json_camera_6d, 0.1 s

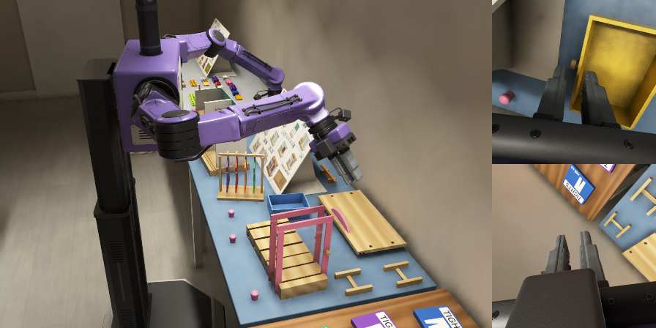R 256 30 1142, 53 85 5, -64 35 69, 16. L 135 -173 2131, 5 96 26, -23 -24 94, 23. Base. Camera 962, 1 -87 -49
{"right": {"position": [0.256, 0.030, 1.142], "rotation": [-0.566, 0.397, -0.722, -0.635, 0.349, 0.689], "gripper": 0.016}, "left": {"position": [0.135, -0.173, 2.131], "rotation": [-0.971, 0.108, -0.212, -0.232, -0.243, 0.942], "gripper": 0.023}, "base": [0.000, 0.000, 0.000]}

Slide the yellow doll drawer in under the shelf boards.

{"right": {"position": [0.256, 0.030, 1.142], "rotation": [-0.566, 0.397, -0.723, -0.635, 0.349, 0.689], "gripper": 0.016}, "left": {"position": [0.135, -0.166, 2.134], "rotation": [-0.971, 0.108, -0.211, -0.232, -0.243, 0.942], "gripper": 0.023}, "base": [0.000, 0.000, 0.000]}
